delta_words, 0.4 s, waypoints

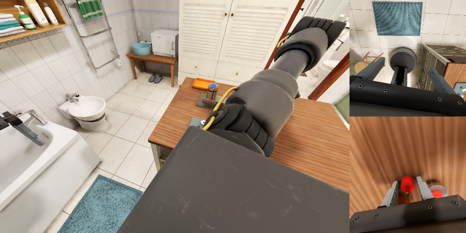R 542 526 578, 0 100 0, -41 0 -91, 44. L -354 259 121, 0 100 0, 52 0 86, 110. Base. Head -59 46. Camera 544, 0 72 70, 100 0 0

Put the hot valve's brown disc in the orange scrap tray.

R right 1 up 21 away 1 tipaway 0 open 2 L right 0 B500500500
